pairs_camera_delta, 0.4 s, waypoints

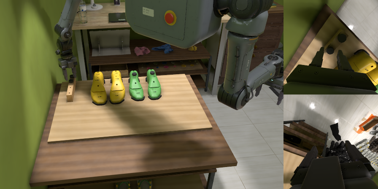R 607 14 1293, 1 83 55, 73 37 -57, 94. L -423 -106 1596, 1 83 55, 81 -33 49, 44. Base. Camera 892, -1 -83 -55

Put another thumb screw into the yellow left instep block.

R: position x=+0 y=+0 z=+0 | L: position x=+0 y=+21 z=+12 rotation rx=+0.0 ry=+0.2 rz=+0.0 | base forward=+0 left=+0 turn_left=+0.0
